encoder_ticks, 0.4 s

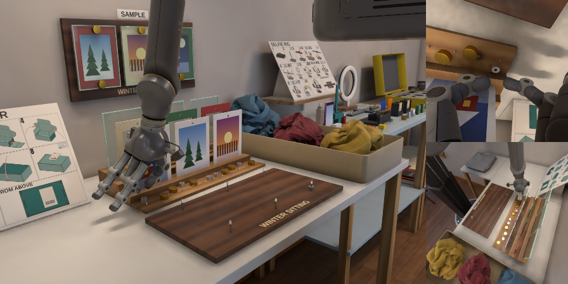R joints 0 69 0 98 -14 -4 -70, 636 3 49, 27 1 -96, 6 100 3, 19, tips 0 -23 158, 30 122 159, 0 20 160, -30 123 159. Torso joints 985. Camera 16 666 401, 50 -83 -25, -86 -51 -3
2047,2836,2046,3164,1887,2005,1248,19,0,-23,158,30,122,159,0,20,160,-30,123,159,985

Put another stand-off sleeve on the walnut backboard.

2045,2844,2044,3159,1890,1998,1251,19,0,-22,158,30,125,156,0,20,160,-30,125,157,985
